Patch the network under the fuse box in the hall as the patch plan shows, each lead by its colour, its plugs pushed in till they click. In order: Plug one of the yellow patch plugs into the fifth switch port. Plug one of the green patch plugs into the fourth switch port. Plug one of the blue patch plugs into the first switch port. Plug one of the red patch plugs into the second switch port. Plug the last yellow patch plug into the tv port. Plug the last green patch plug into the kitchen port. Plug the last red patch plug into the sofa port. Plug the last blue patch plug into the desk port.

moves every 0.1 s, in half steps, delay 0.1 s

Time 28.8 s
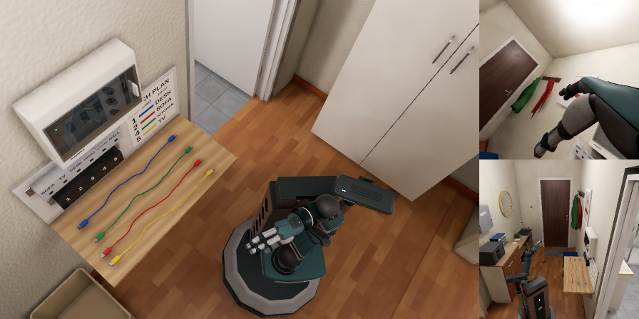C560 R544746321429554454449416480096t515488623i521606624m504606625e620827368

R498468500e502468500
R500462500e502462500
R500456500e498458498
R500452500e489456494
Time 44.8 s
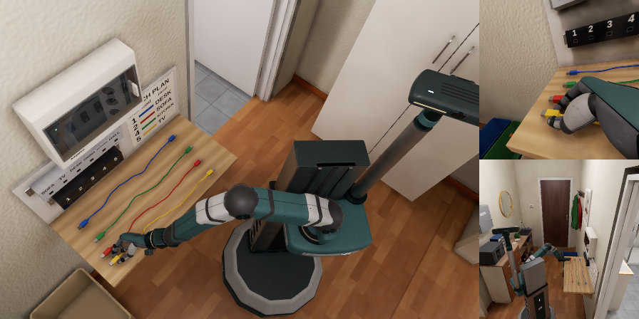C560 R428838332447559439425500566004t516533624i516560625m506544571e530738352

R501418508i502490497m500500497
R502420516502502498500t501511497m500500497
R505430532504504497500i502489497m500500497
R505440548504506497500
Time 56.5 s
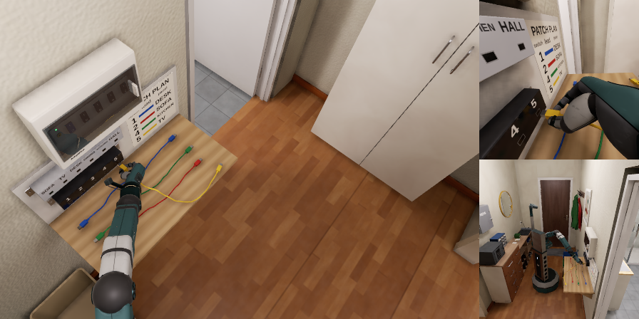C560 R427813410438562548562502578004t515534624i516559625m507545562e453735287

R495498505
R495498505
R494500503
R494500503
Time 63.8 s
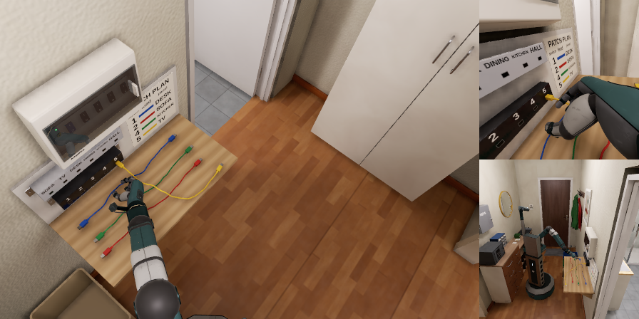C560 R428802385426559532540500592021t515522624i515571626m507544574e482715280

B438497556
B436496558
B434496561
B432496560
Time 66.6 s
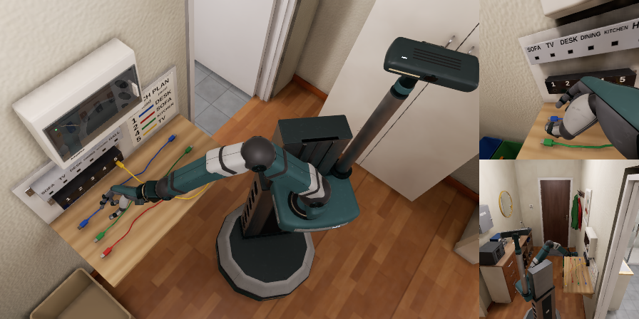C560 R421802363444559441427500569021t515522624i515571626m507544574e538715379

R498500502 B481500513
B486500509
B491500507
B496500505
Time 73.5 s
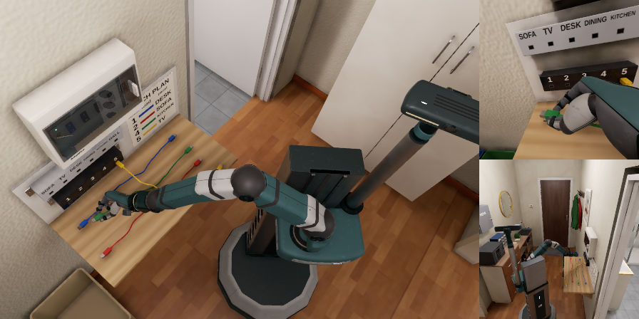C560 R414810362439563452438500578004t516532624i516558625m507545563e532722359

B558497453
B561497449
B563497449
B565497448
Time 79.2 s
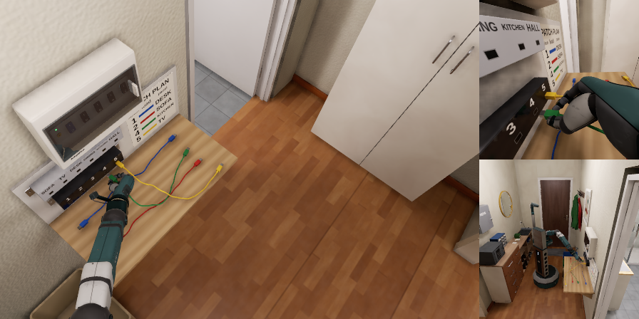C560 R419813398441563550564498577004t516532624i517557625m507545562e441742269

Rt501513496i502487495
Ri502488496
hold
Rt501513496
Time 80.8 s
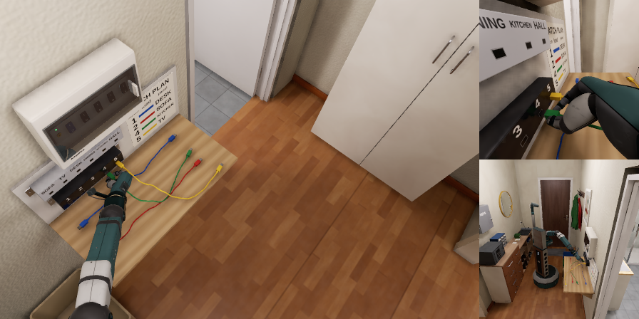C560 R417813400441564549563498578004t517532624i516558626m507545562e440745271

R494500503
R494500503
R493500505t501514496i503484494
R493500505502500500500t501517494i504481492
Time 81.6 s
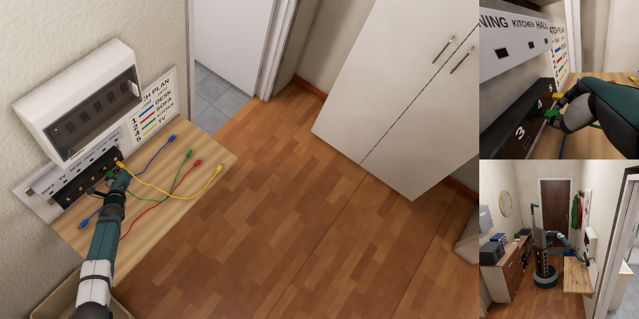C560 R416813401441564549562498578003t516533624i517557625m507545562e440747271

hold
R494500501t503528488i505472486
R492500503
R489500506500498500500
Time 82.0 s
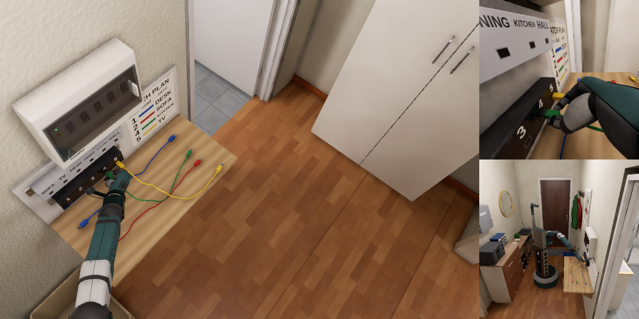C560 R416813401440564549562498578003t516533624i516557625m507545562e440747271

R487500506
R485500508
R481502509500498500500
R479502509
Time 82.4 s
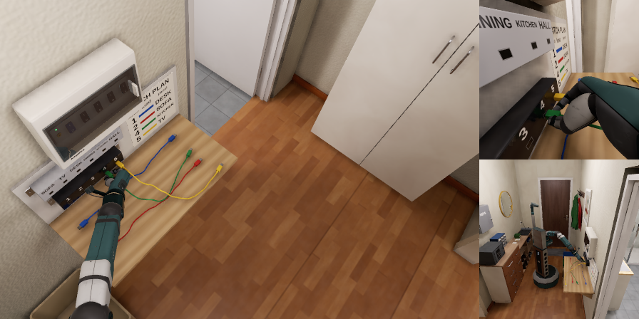C560 R415812402440564548562499578003t515533624i516557625m507545562e439748272

R475502510
R479502509502498500500
R479500509
hold
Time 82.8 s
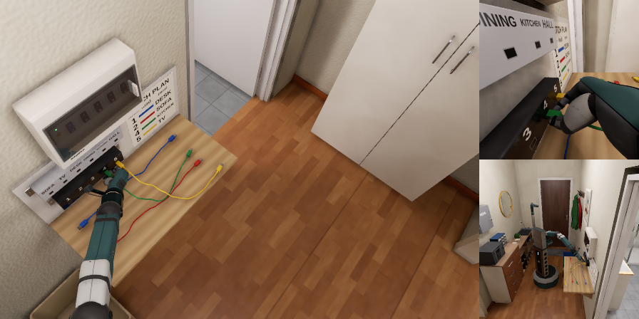C560 R414812403440564548562499579003t514534624i516558625m507545562e439750272

R481502507
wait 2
R491502505
R500502502500500500500
R502502500
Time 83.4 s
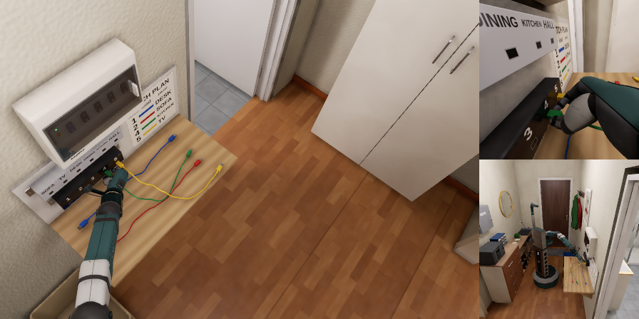C560 R413812403440564548561498579002t513534623i516559626m507545562e439749272

R504502499500500500500t505527489
R502502498
R502502500500500500500t504524490i505474488
Rt503520492i504478490
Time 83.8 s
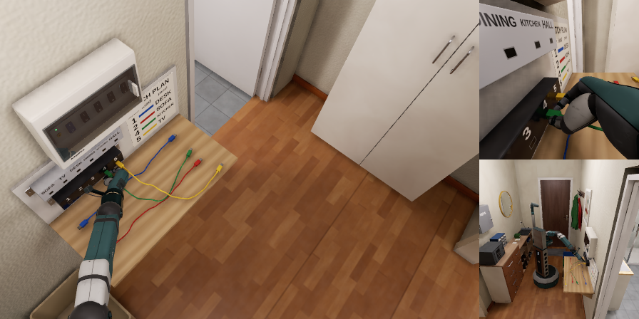C560 R414812402440564548562498579003t514534624i516559626m507545562e439749272

Rt503519493i504479491
R502500500t502516495i502482493
Rt501518494i500481492
R498498500t500516495i499483493
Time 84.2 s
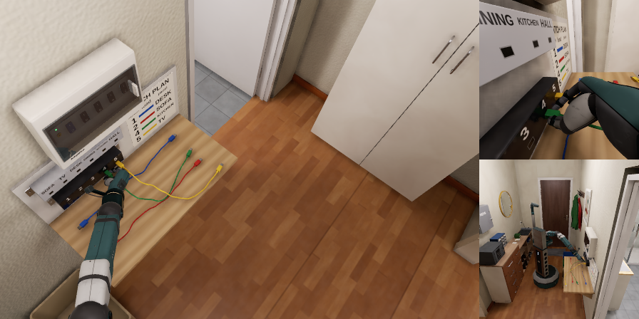C560 R414813402440564548562499578004t515533624i518558626m507545562e439749272

R498500500t501506498i501495498
R498500500t501499500i502501500
Rt502497500i503503500
Rt501496500i501505500
Rt501489500i500513500m500499505
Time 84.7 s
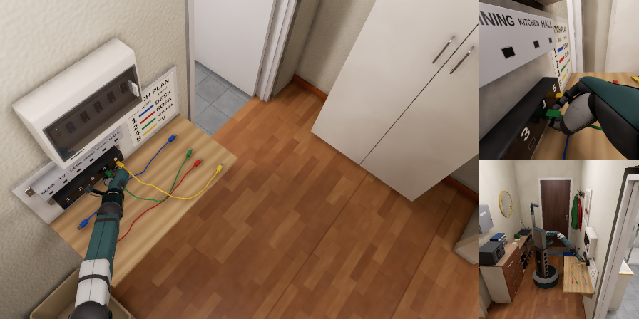C560 R414813402440564548562499579007t515531624i519560626m507545562e439749272

R503494495t500491500i498511500m500499506
R521468477500502500500t500495500i497506500m499500507
R540444454502506502500i497501500m499500506
R538448426503506504500m500500505
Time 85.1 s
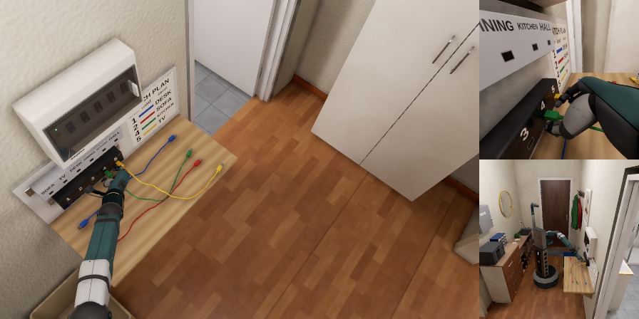C560 R416810401441564549562498578021t515522624i517571626m506544568e440744270

R527472407503506506500
R518490398503504508500m500500502
R512498401503504508500
R505500439
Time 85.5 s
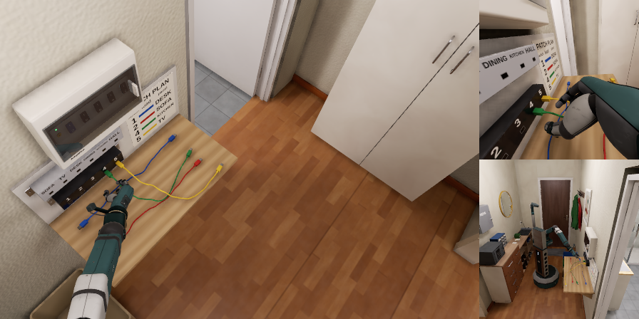C560 R423802382440560554566499575021t516522624i516571626m506544573e443724258

R499502480
R496504499498500500500
hold
hold
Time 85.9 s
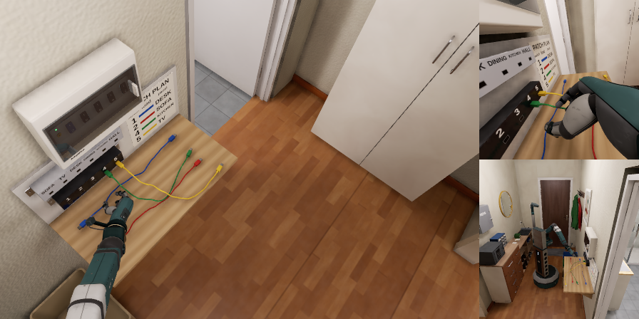C560 R423803374440558555567500574021t515522624i516571626m506544574e443719254

B498500502
B494500505
B490500509
B485500512
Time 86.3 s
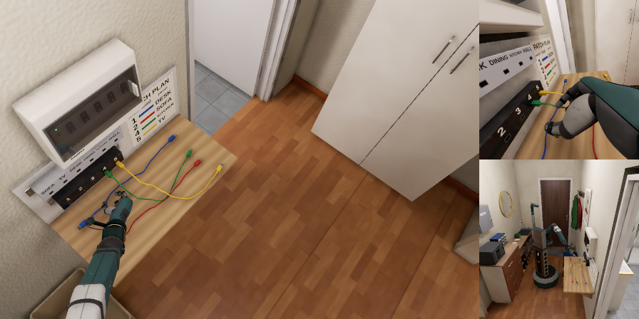C560 R423803374439558554566500575021t515522624i516571626m506544574e444719254

B481500516
B477500519
B473499522
R498500500 B469499526
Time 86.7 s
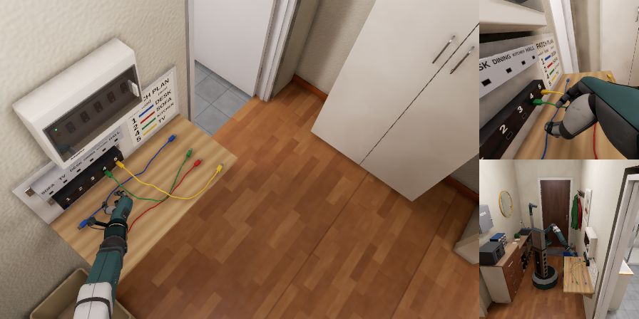C560 R423802374437558551563500578021t515522624i516571626m506544574e449719256

B465499528
B461499531
B457499535
B454498538
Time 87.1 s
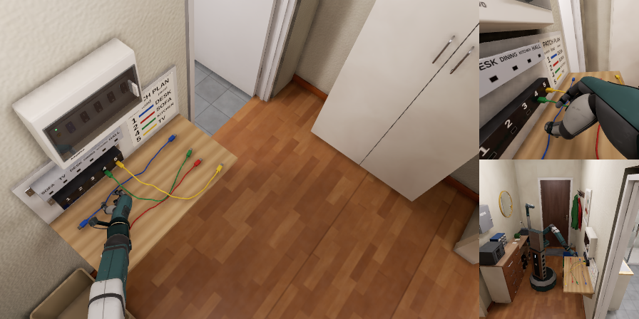C560 R421802374432558545555500583021t515522624i516571626m506544574e458719258

B451498541
B448498542
R500500500500500500500 B445498545
B442497548
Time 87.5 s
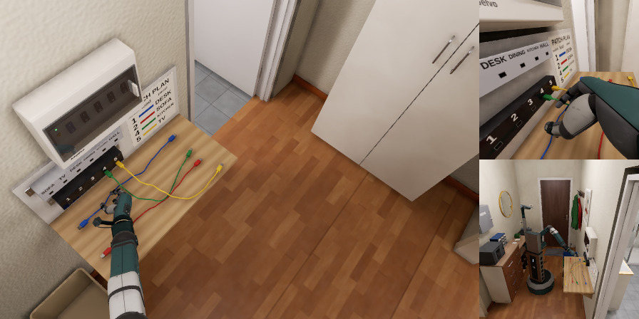C560 R420802374427558536545500589021t515522624i516571626m506544574e471719264

B440497550
B437497551
B435497553
B433496555
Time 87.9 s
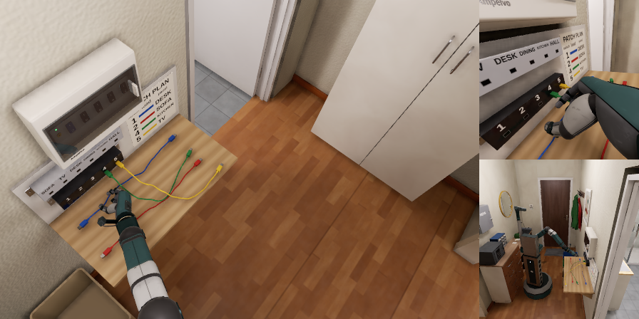C560 R419802373423558526532500595021t515522624i516571626m506544574e486719272

B431496557
B430496557
B428496558
B427496559
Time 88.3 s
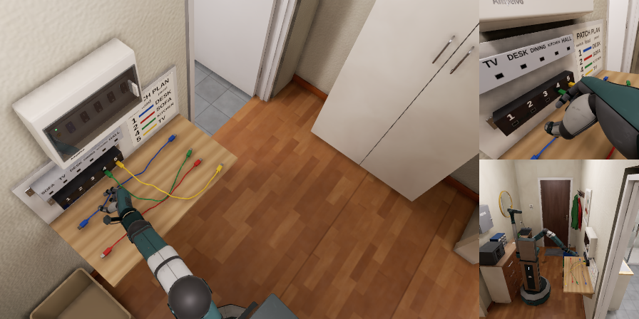C560 R417802372419558511513500599021t515522624i516571626m506544574e501719285

B426495561
B427495561
R498500498 B426495559
B426496559
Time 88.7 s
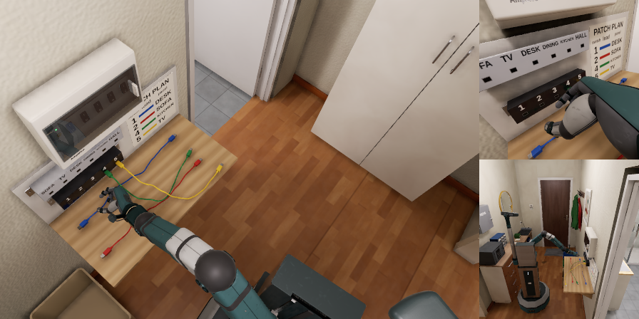C560 R415802370419558495494500600021t516522624i516571626m506544574e514719301

B426495560
B427495560
B427496558
B428496557
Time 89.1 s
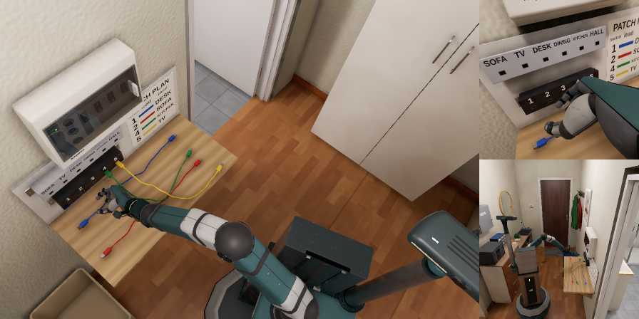C560 R414802369421558480475500597021t516522624i516571626m506544574e524719320

B430496558
B431496556
B433496554
B435496553
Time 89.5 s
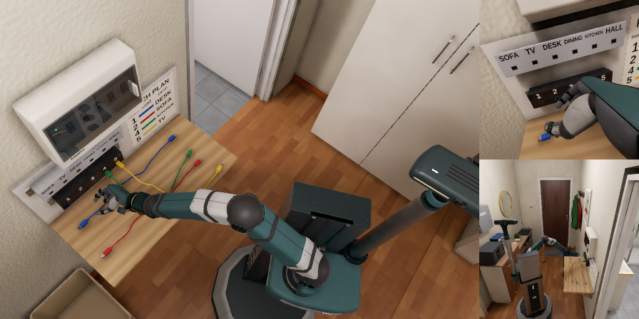C560 R413802367426558466458500591021t516522624i516571626m506544574e531719339

B437496550
B440497547
B442497545
R500500500 B445497543
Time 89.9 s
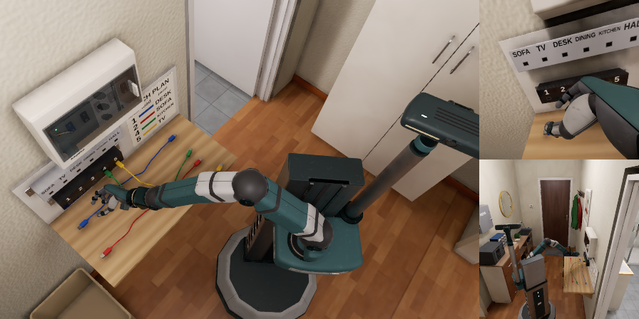C560 R412802366433558454443500582021t516522624i516571626m506544574e533719357

B447497540
B450498537
B454498534
R500500500 B458498532
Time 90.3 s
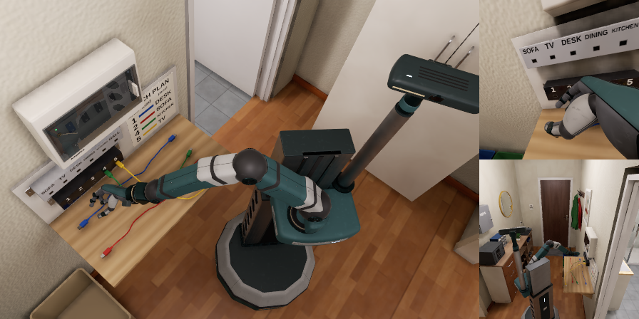C560 R412802364440558445433500574021t516522624i516571626m506544574e533719372

B461499529
B465499524
B469499522
R500500498 B472499519
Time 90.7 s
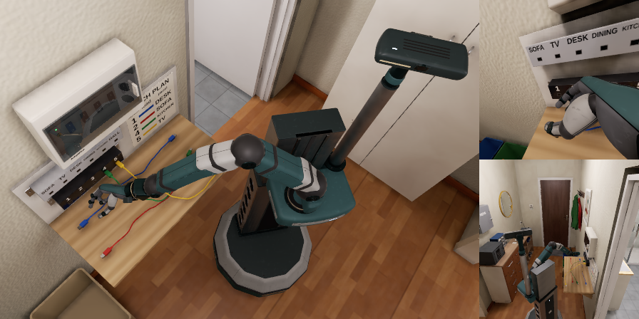C560 R412802363446558439425500567021t516522624i516571626m506544574e531719384

B476500515
B481500512
R500500500 B485500511
B489500509
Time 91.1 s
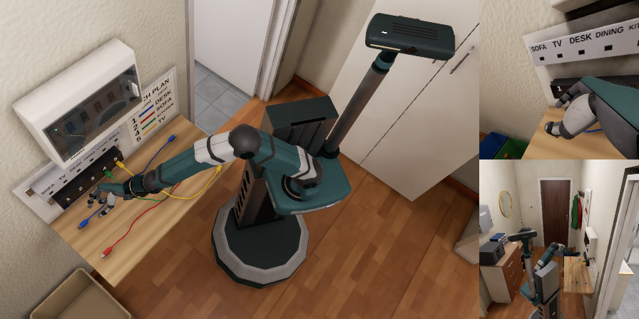C560 R411802364449558437422500563021t515522624i516571626m506544574e530719391

B493500505
hold
hold
hold
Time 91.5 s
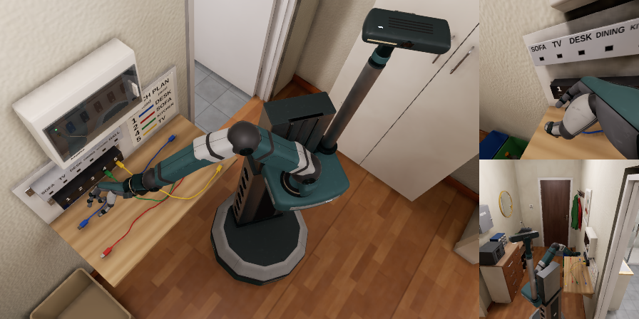C560 R411802365450558436421500561021t516522624i516571626m506544574e529719393

hold
hold
hold
hold
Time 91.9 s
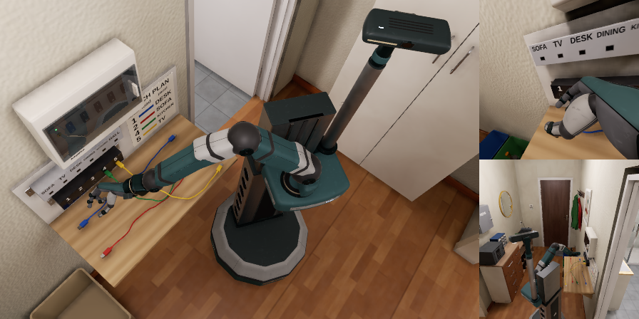C560 R411802364450558436421500561021t516522624i516571626m506544574e529719393

hold
hold
R494542513500502500500
R488584526500504500500
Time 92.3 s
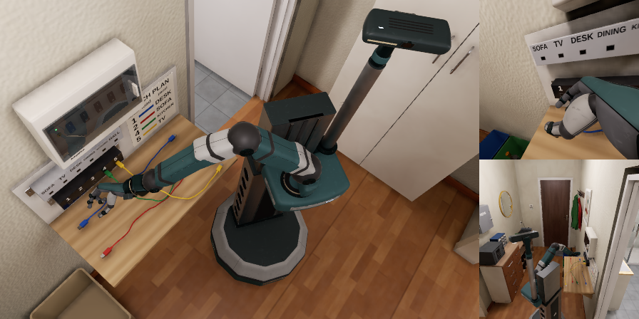C560 R411802364450558436421500561021t516522624i516571626m506544574e529719393

R484596529500504500500
R488586526500504500500
R492574525500504500500
R491564523500504500500
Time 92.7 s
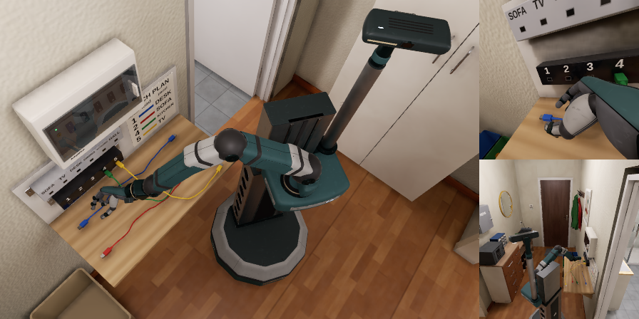C560 R408823370448559438423500564021t516522624i516571626m506544574e520730394

R494538515
hold
hold
hold
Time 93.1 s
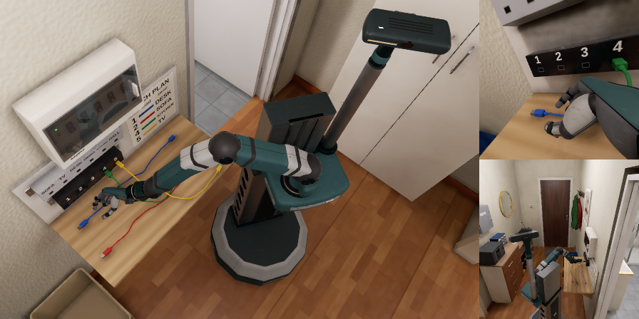C560 R407830372447559438424500565021t516522624i516571626m506544574e516736394

hold
hold
R472510488500498500500
R446520473
R443526472500498500500
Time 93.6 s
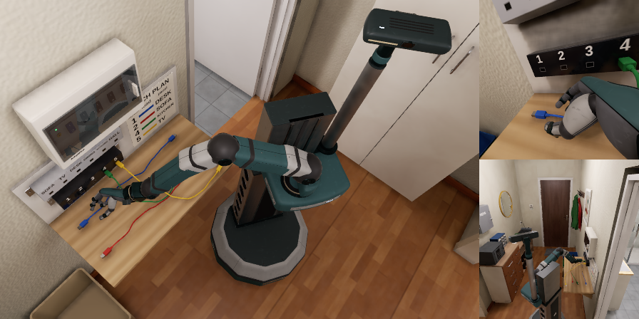C560 R403831371448559438423500564021t516522624i516571626m506544574e515739394

R454524476500498500500t500504501i500495500
R469524480500498500500
R482526484500498500500t499505500i499494500
R491516491t499506500i499494500
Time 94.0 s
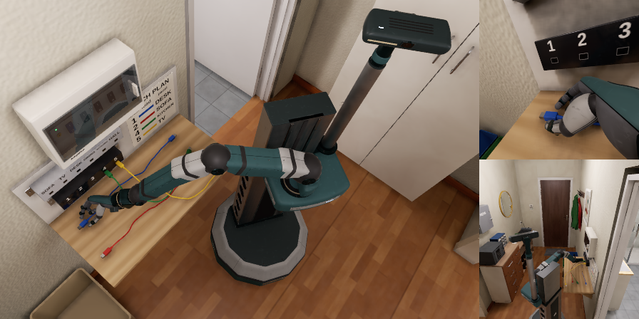C560 R394837365450559437422500563016t516525625i516567626m506544574e511750392

Rt500506500i500494500
Rt500505500i501493500
Rt500506500i501493500
Rt499506500i501493500
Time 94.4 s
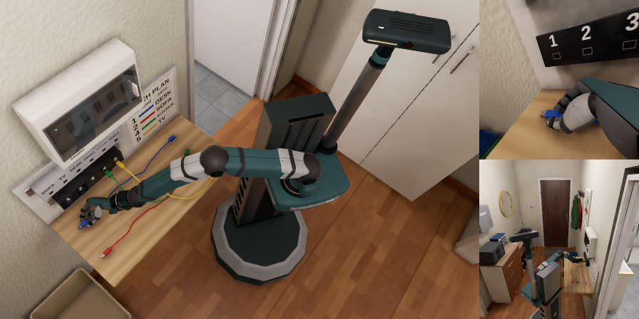C560 R393838365450559437422500562006t516531625i516560626m506544574e510753391

Rt499503499i500496499
Rt499508497i501492497m500500499
Rt500512496i502488495m500500497
Rt500510497i502491497
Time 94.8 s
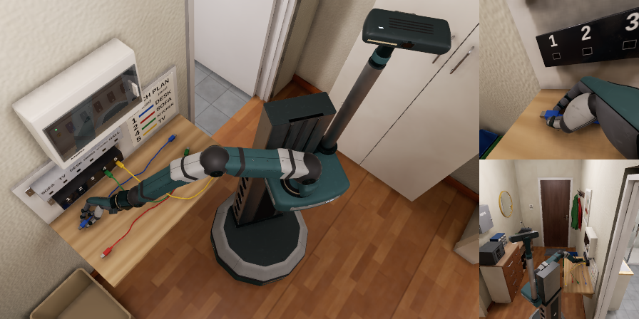C560 R393838365450559437422500562004t516532625i516558626m506544573e510753391

Rt500506498i501495498m500500497
Rt499506498m500500497
Rm500500497
R502494500t500508498i501493498m500500497
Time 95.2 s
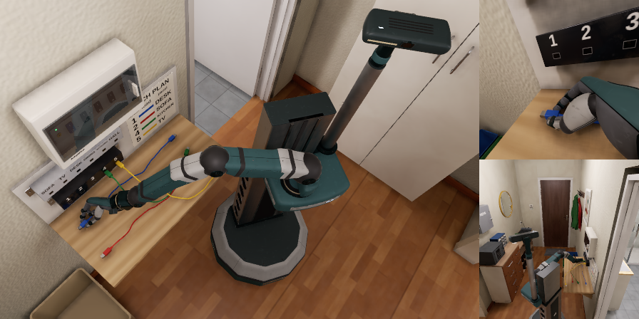C560 R393838365450559437422500562005t516532625i516558626m506544569e510753391

R509468495t500512496i501489496m500500497
R516436488500498500500t501514496i502487496m500500497
R522422485502496500500t501515496i502485495m500500497
R528424482502496500500m500500497
